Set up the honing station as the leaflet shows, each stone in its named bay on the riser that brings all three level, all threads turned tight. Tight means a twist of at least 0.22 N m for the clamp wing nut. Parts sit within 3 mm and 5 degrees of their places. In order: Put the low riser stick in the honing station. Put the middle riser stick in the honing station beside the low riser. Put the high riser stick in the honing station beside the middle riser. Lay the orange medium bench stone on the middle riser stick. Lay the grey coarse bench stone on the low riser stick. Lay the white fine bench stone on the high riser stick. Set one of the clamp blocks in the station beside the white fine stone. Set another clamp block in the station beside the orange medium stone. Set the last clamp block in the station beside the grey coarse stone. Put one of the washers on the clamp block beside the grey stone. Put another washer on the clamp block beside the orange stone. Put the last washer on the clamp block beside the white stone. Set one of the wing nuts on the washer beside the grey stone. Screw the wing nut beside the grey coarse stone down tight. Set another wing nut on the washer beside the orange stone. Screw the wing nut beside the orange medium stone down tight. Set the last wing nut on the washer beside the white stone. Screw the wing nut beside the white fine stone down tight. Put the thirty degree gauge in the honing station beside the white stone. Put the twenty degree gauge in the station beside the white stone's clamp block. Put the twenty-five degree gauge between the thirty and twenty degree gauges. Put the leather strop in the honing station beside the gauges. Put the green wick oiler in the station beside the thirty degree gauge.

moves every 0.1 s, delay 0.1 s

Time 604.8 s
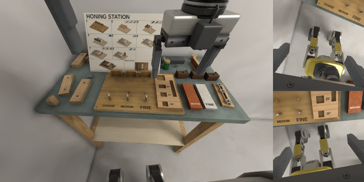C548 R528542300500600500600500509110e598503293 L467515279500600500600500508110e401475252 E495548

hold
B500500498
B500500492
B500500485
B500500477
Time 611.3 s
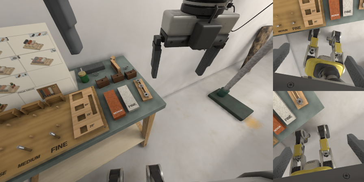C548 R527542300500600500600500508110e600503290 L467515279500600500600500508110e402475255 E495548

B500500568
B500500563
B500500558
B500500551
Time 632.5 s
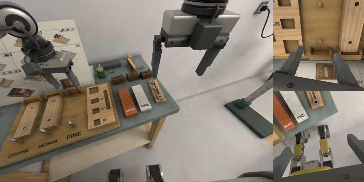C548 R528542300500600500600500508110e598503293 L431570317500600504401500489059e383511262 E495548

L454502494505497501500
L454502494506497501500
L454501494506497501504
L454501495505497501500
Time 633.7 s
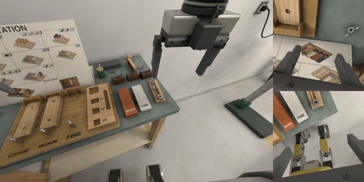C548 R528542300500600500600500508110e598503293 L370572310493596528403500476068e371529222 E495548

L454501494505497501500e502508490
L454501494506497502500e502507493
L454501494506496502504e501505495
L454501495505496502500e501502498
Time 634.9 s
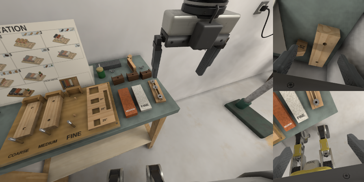C548 R528542300500600500600500508110e598503293 L320581315484589544406500466080e371526233 E495548

hold
hold
hold
L499502505501500500500
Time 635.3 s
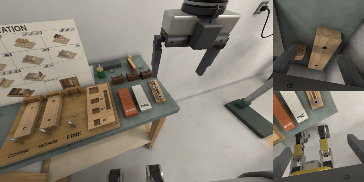C548 R528541300500600500600500508110e598503293 L320584316484588544406500466080e371526234 E495548

L499505509501501500500
L499512506
L499518502
L500516500
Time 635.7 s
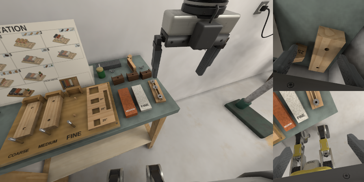C548 R528542300500600500600500508110e597503293 L319587318484588545406500467080e372526237 E495548

L500510500
L500505500
hold
hold
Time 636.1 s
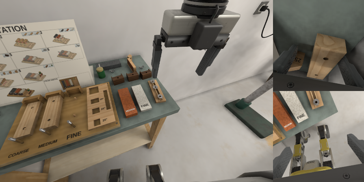C548 R528542300500600500600500509110e598503293 L319591318484588545406500467080e372527238 E495548

L501500500500500500460
L500500500500500500460
L500500500500500500460
L500500500500500500490
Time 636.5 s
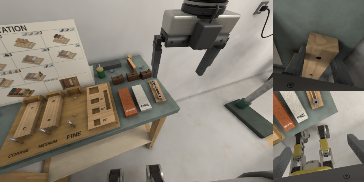C548 R528541300500600500600500509110e598503293 L319592318484588545406500467048e372528238 E495548

L500500500500500500490
L500500500500500500490
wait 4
L500478500
L501458498
L506460485
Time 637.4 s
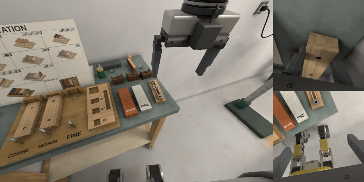C548 R528542300500600500600500509110e598503293 L319588318485588544406500467047e372527237 E495548

L511475470
L514488461
L516495458
L517498457500501500500
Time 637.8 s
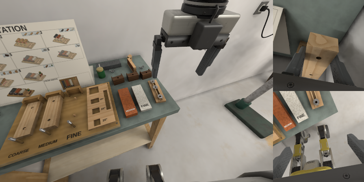C548 R528541300500600500600500508110e598503293 L323576307484588544406500466047e371530222 E495548

L521500458500504500500
L532501467500514499500e513522464
L543501480500525499500e511518475
L550501497500535500500e505508490
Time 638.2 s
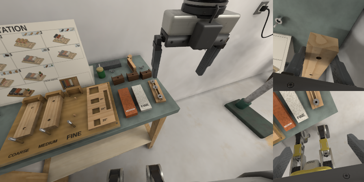C548 R528541300500600500600500508110e598503293 L333575289488588546403500475047e376540203 E495548

L552500510499541500500e498499505
L553500516500543499500e494494513
L553500517500544499500e492491519
L552500516500543500500e492489521
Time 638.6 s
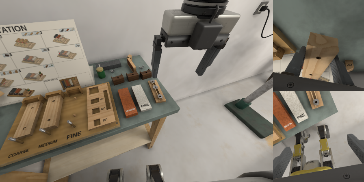C548 R528541300500600500600500509110e598503293 L356575291515588544405500532047e376541202 E495548

L551500515500543500500e491485527
L550500513500543499500
L549499513500542499500
L549500513500542499500
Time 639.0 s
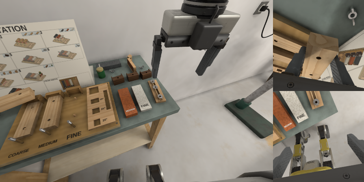C548 R528542300500600500600500509110e598503293 L378575298539588525445500584047e372535214 E495548

L548500513500542500500
L546500512501542500500
L545499512501542499500e507477551
L545499513500542499500e512478554
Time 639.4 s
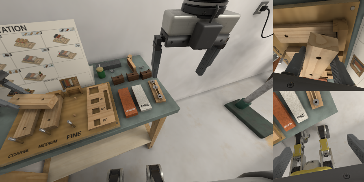C548 R528541300500600500600500508110e598503293 L400575304546589496507500600047e371525233 E495548

L544499513500542500500e518480556
L543500513500542500500
L541500513501540500500
L536501512501535500500
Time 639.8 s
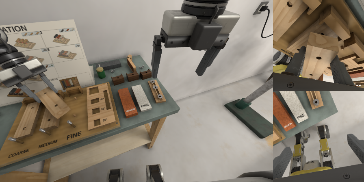C548 R528542300500600500600500508110e598503293 L419575309535588468567501575047e379516258 E495548

L529502511500529500500
L520503508500520499500
L512505504500512499500e513498515
L505503502500505500500
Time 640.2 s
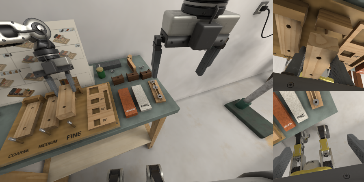C548 R528542300500600500600500509110e597503293 L432576314518588456592500538047e390515274 E495548

hold
L500500500500500500500
hold
hold
L499501501501500500500
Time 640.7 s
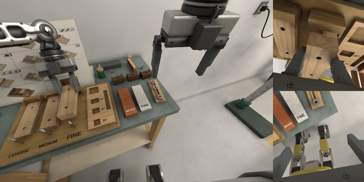C548 R528542300500600500600500509110e598503293 L434577314516588456594500534047e392514276 E495548

L499503502
L499505501501499500500
L500507501
L500512500
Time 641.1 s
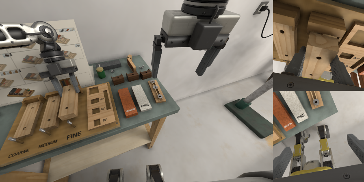C548 R528542300500600500600500508110e598503293 L433579315516589457594500535047e391515276 E495548

L500516500
L500514500
L500510500
L500508500
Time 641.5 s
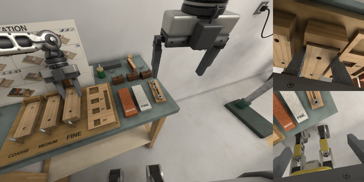C548 R528542300500600500600500508110e598503293 L433585315516589457594500535047e392518277 E495548

L500507500
L500505500
hold
hold
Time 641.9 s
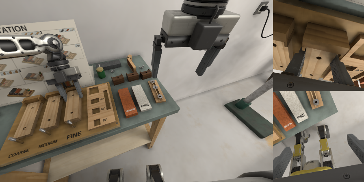C548 R528542300500600500600500508110e598503293 L433587315516589457594500535047e392519277 E495548

R512500498 L500501500501500500510
R523500495 L500499500501500500509
R525500494 L501486500
R520500495 L504473500
